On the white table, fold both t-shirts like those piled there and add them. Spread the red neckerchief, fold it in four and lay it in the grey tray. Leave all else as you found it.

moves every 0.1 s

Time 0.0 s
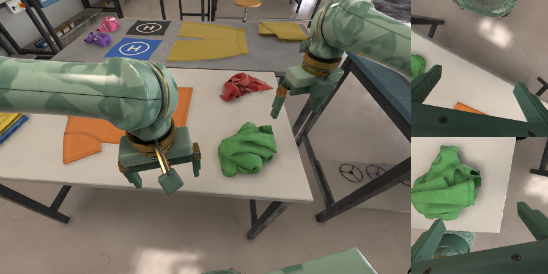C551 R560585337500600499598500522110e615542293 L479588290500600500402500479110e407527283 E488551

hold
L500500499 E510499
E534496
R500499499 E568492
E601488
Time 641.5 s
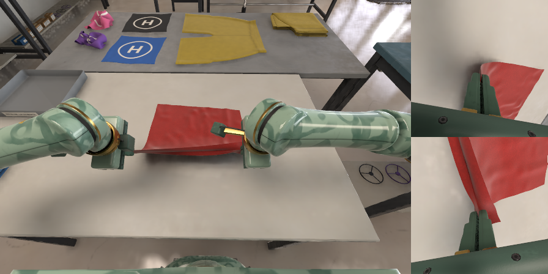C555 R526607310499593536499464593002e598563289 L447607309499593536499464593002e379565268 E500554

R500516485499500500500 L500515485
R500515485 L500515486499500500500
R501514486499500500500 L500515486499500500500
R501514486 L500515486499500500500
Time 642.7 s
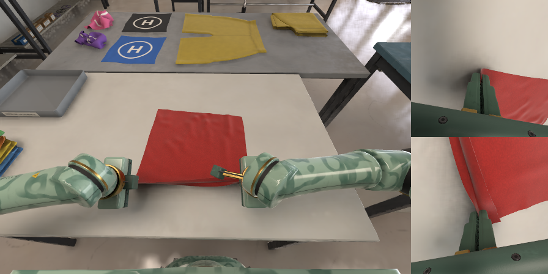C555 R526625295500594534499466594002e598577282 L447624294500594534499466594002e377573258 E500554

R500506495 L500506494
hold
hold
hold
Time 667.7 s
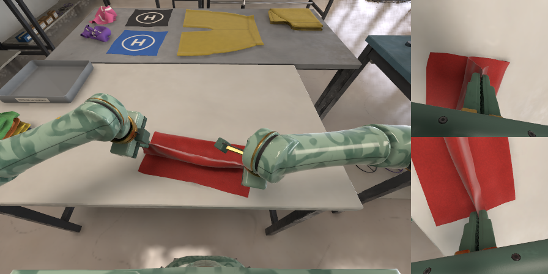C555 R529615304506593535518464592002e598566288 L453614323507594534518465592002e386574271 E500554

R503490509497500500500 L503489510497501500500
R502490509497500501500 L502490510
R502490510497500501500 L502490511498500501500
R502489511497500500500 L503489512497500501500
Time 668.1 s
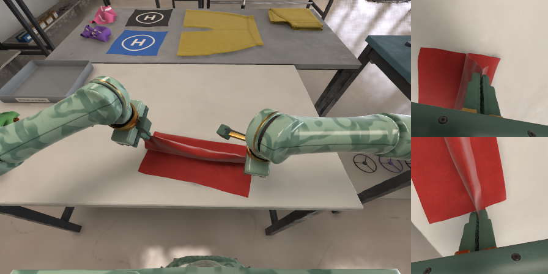C555 R530611308506595531519468593002e599562289 L454610328506595531519469593002e388571275 E500554

R502490511497500500500 L503489513497500500500
R502490512497500501500 L503490513497500500500
R503490513497500501500 L503490513497500501500
R503490514497500501500 L503490514497500501500
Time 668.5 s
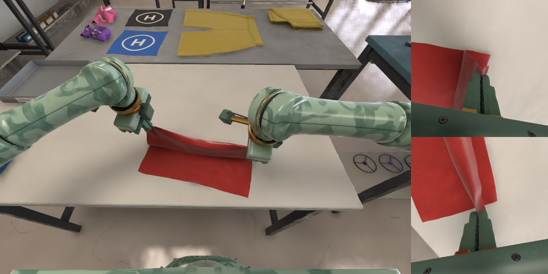C555 R531607314505596526519473594002e600559290 L455606334505596526519473594002e392568281 E500554

R503491514497500501500 L503491515497500501500e512497512
R503492514497500501500 L503492515497500500500
R503493514497500500500 L503493516497500500500
R503493515497500500500 L503494516497500501500
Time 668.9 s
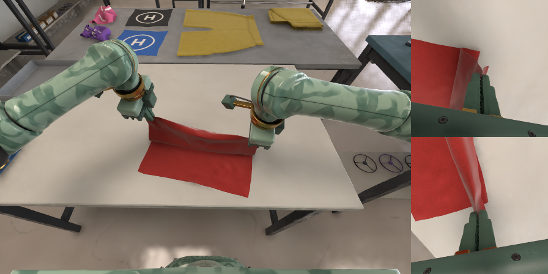C555 R532604320504597522519478596002e600556290 L456603341505598521519478596002e397566286 E500554

R503494516497500501500 L503495517497500501500
R503495517497500501500 L504495519497500500500
R503495520498500501500 L504495521498500500500
R503496520498500501500 L504496521498500501500
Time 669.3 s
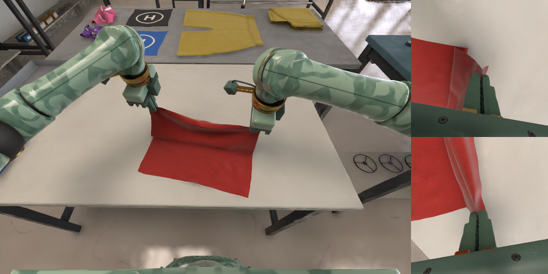C555 R534602328503598518519482597002e599555291 L458602349504599517520483597002e403563291 E500554

R503496518498500501500 L504496519498500501500
R502497513498500500500 L503497513
R501499506 L501499507499500500500
R500502497501500500500 L500502498501500500500
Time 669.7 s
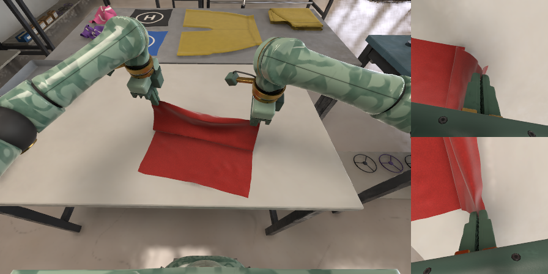C555 R534601332503599515519485597002e597554293 L459601354503599514520485597002e409562294 E500554

R499506489503500500500e503508496 L499504490503500500500
R498509484504500499500e504510495 L497507483503500499500
R498510482504500499500e503508495 L496508480503500499500
R498508483504500499500e503506495 L496508480503500499500
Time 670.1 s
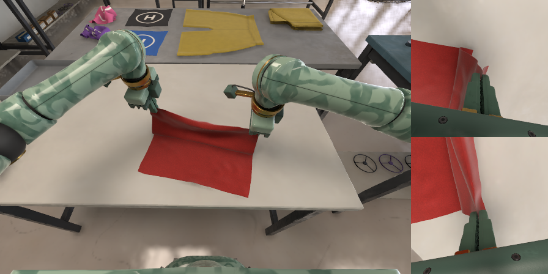C555 R534605326504598521519479596002e599558291 L458604347505598520520480596002e403565290 E500554

R497508484503500499500 L497508481503500499500
R497507484503500499500 L497507483503500499500
R497507485503500499500 L497507484503500500500
R498507485504500499500 L497507484503500500500
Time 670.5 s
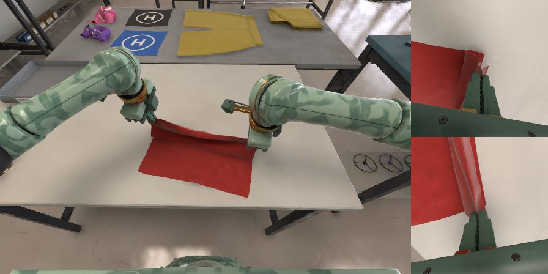C555 R533609320505596526519474595002e600560289 L457607340505597525519475595002e397568285 E500554

R498507485504500500500 L497507484504500499500
R497507486503500500500 L497507485504500499500
R497508486503500499500 L497507485503500499500
R498508486503500499500 L497507486503500500500
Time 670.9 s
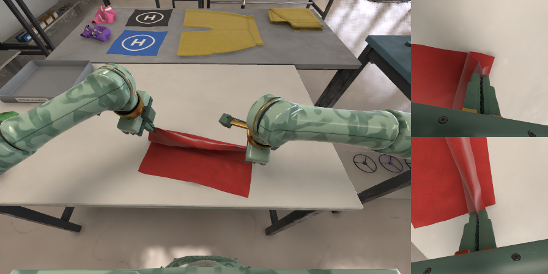C555 R531612314506595531518469593002e600562288 L455610334507595530519470593002e392571280 E500554

R498508487503500499500 L497508486503500500500
R498508488503500499500 L498508486503500499500
R497508488503500499500 L497509487503500499500
R498508488503500500500 L497509488
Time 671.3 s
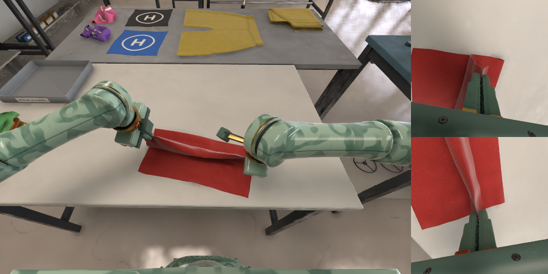C555 R530615309507593535518464592002e599565288 L454614329507594534518465592002e389573274 E500554

R498508488503500500500 L497509488503500500500
R498509489503500500500 L498509488503500500500
R497508489503500499500 L498508488503500500500
R498508490 L497509489503500499500
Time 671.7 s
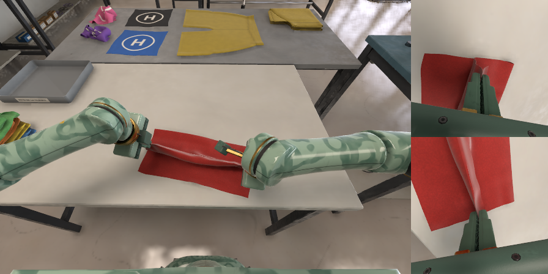C555 R529619304507592539518460590002e598569287 L453618324508592538518462591002e386575270 E500554

R498508490502500500500 L497509490
R498509491502500500500 L498509491502500499500
R498509491502500499500 L499509491502500500500
R498508492502500499500 L499509490502500500500
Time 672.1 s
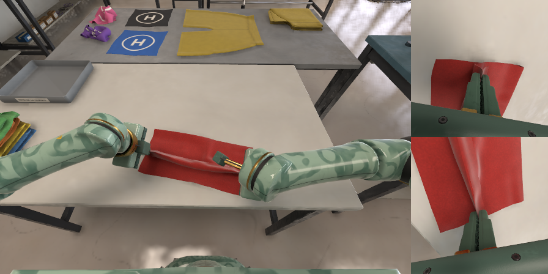C555 R529623301508591541518458589002e596572286 L452622320509591540518459589002e384577265 E500554

R498508492 L498508491502500500500
R499508492502500500500 L498509492502500500500
R499507493 L498508493502500500500
R499504495 L499505495
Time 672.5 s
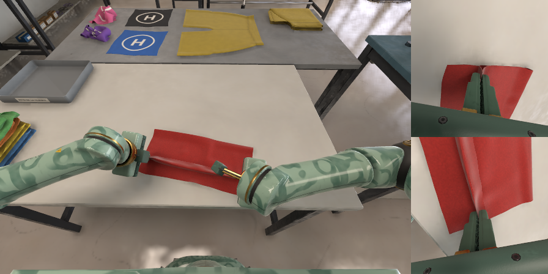C555 R528626298508590543518456588002e595575285 L452625317509590543518457588002e382578261 E500554

hold
hold
R500500500
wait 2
R500500499499500500510 L500500500499500500510
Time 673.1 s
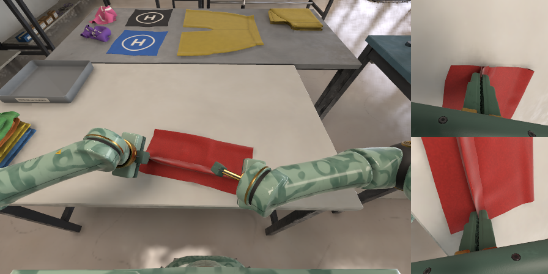C555 R528626298508590543517456588002e595575284 L452626316509590542518457588002e382579261 E500554

R500500499498500500509 L500500500498500500509
R500500499497500500500 L500499499497499500500e503503502
R500500499497500501505 L500499499497499501505
R500500498497501501500 L500500498497500501500
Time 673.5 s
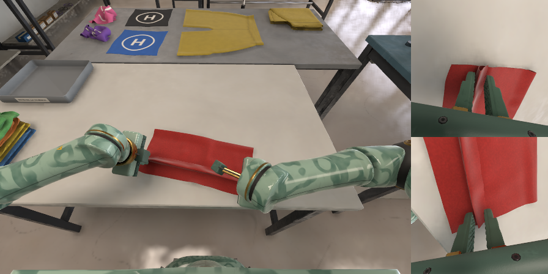C555 R528626297507592539518460590016e596575285 L452625316508592539518461590016e383579262 E500554

R500499499497500500500 L500500499497500500500
R500499499
hold
hold
hold
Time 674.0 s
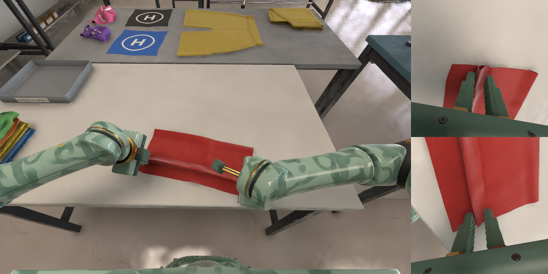C555 R528626297508593537518462591016e596574285 L452626316508593537517463591016e383579262 E500554

L500499499500500501500
R500501497497501501500 L500500497497500501500
R499501494493501502500 L500500494493500502500
R499501492490500502500 L499500492490500502500
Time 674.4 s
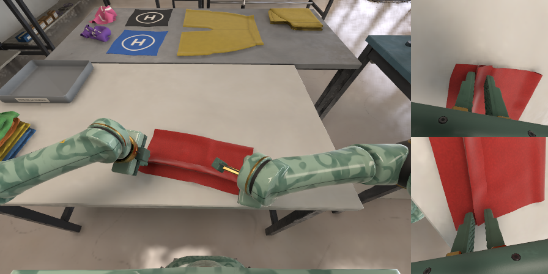C555 R528626296507594533519467592016e596574285 L451626315506594532518467593016e384578264 E500554

R499501491489500502503 L499500491490501502503
R498501489489500503500 L498500489489500502500
R497500488488500503500 L498500488488500503500
R497499486487500503500 L498499487487500503500
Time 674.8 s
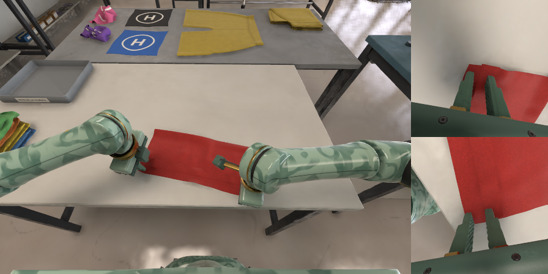C555 R527627291503599514520485597019e597573285 L451626310503599515519485597019e385576268 E500554

R497497485488500502500 L497497486488500503500
R498495489491500502500 L498495490491500502500
R499494495495500501504 L499494495494500501504
R500492499497500501500 L500492499
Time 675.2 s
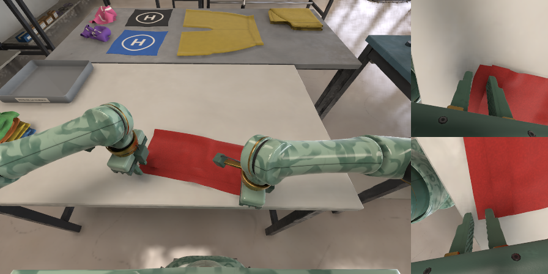C555 R526625287500600503520497598023e598571285 L450624307500600503519497598023e386574271 E500554

R500490500498500500507 L500491499498500500503
R500489500 L500489500
R500488501 L501487500499500500500
R501486503499500500500 L501486501
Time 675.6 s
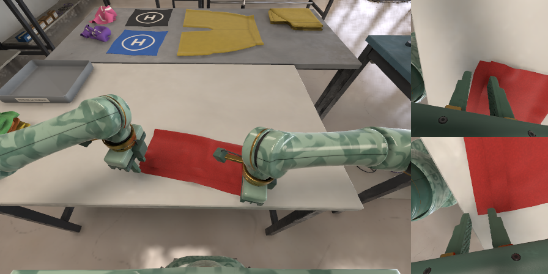C555 R526620288500600502520498598026e598568287 L450619307500600502519498598026e386571273 E500554

R501485504499500501504 L501486502499500501504
R500486504 L501486502
R500487503499500500500e500494503 L501487502499500500500
R500492502e499497502 L501491501
